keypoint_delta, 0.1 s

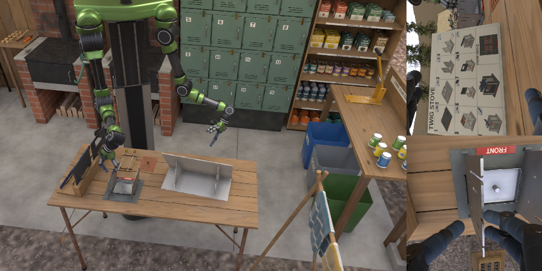R -488 1406 1350, 5 98 -18, 100 -6 -7, 24, tips 0 -21 145, 12 20 146, -12 20 147. L 110 1406 1678, -60 24 -76, 15 97 19, 126, tips 0 75 145, 12 -74 147, -12 -74 147. Base. Camera 1565, 3 64 77, 100 -4 0

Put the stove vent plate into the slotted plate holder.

R455456508508501500499500499t500500500i500500500m500500500 L500500500 B500500500
